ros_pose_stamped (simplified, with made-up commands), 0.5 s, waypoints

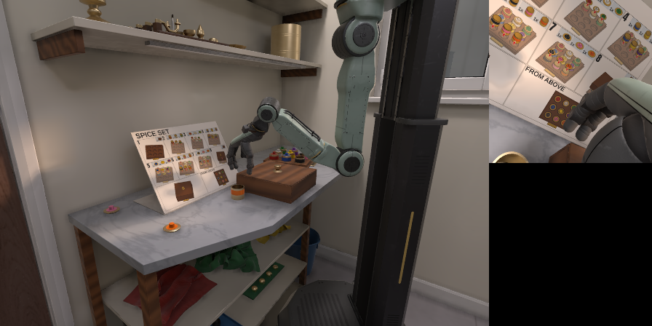R 454 -43 109, 0 0 -100, 70 -71 0, 71, tips 20 11 149, 31 101 150, 9 101 149, -14 49 80. Base. Camera 383 941 402, 6 -96 -27, -100 -6 0
pose: {position: {x: 0.4539, y: -0.0433, z: 0.1088}, orientation: {x: 0.925, y: 0.380, z: 0.000, w: 0.002}}
gripper: {position: 0.0707}
thumb: {thumb_x: 0.0196, thumb_y: 0.0110, thumb_z: 0.1487}
index: {index_x: 0.0312, index_y: 0.1008, index_z: 0.1498}
middle: {middle_x: 0.0085, middle_y: 0.1010, middle_z: 0.1494}
ring: {ring_x: -0.0137, ring_y: 0.0486, ring_z: 0.0798}
base: {forward: 0.0000, left: 0.0000, turn_left: 0.000}

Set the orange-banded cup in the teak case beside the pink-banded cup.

pose: {position: {x: 0.4658, y: 0.0033, z: 0.0832}, orientation: {x: 0.941, y: 0.338, z: 0.002, w: -0.001}}
gripper: {position: 0.0709}
thumb: {thumb_x: 0.0197, thumb_y: 0.0111, thumb_z: 0.1487}
index: {index_x: 0.0312, index_y: 0.1010, index_z: 0.1498}
middle: {middle_x: 0.0086, middle_y: 0.1011, middle_z: 0.1494}
ring: {ring_x: -0.0137, ring_y: 0.0485, ring_z: 0.0793}
base: {forward: 0.0001, left: 0.0000, turn_left: 0.000}
